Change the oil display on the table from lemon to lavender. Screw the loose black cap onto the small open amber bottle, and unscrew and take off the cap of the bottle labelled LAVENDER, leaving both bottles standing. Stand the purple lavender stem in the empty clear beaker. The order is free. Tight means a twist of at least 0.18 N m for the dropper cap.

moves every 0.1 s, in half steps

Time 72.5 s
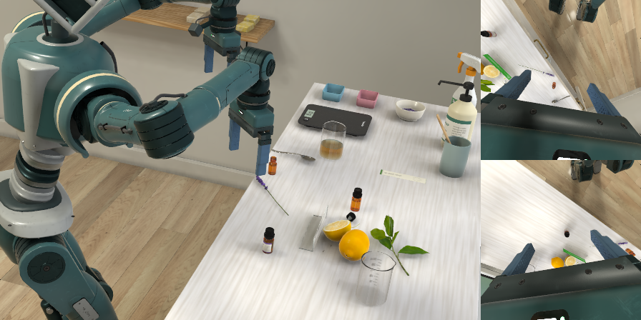C528 R516686599500600499454501589110e476641536 L498675685500600500454500589110e448637738

R500500500500500500460
R502510495500500500460
R506526487500500500460
R511544479500500500460
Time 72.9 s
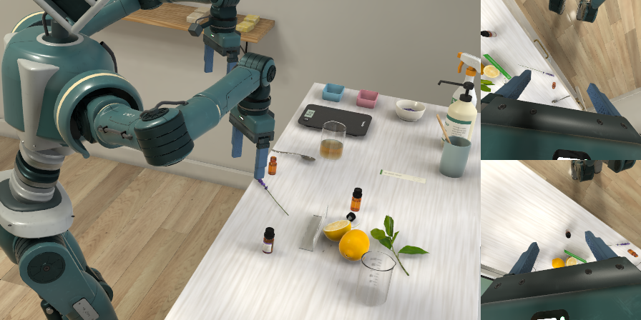C528 R516689598500600499454501589090e476644535 L498675685500600500454500589110e448637738

R517558470500500500460e504572481
R518566468500500500460e494552485
R517574472500502500464
R517582477499508498500
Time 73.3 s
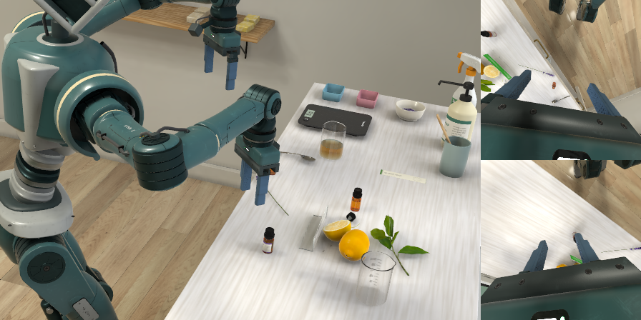C528 R520705591500600500456500590050e475654532 L498675685500600500454500589110e448637738

R507574508499522498500
R493556550500540500500
R485542585501552502500e571674542
R479532604500558500500e579660573
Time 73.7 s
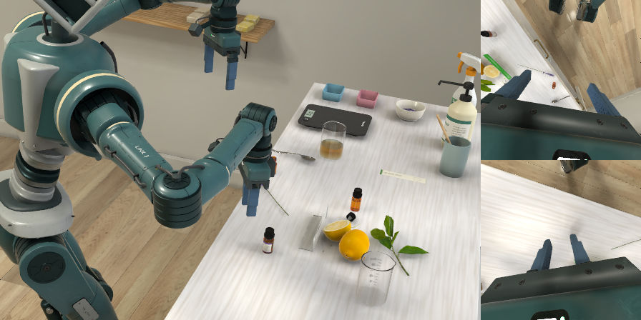C528 R519717603499600500486500599036e483674535 L498675684500600500454500589110e448637738

R482524616499560498500e581600589
R487526614500560500500e572552588
R496528615501562502500e569526592
R506530613501562502500e564506591
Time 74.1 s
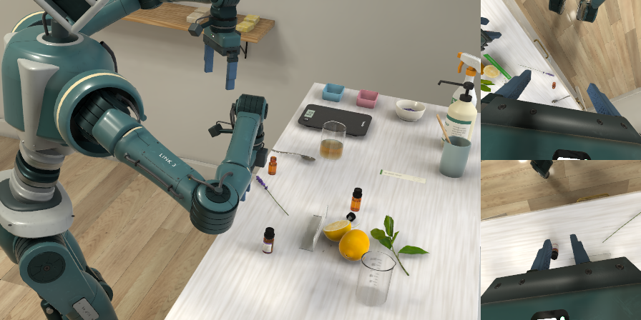C528 R517722625500600499525501597036e500690556 L498675685500600500454500589110e448637738

R513530615500562500500e558494591
R520530614502564499500e548500599
R526530610502562499500e537504597
R535532604503562501500e528504596
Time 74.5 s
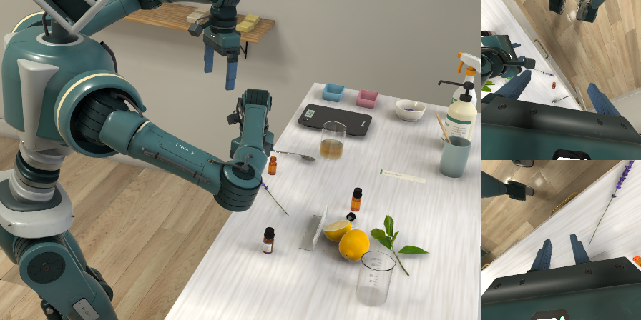C528 R523730652500600499570501571036e511690577 L498675685500600500454500589110e448637738

R545530603504560500500
R552530602503558501500
R547528591502548499500
R541522574502532499500
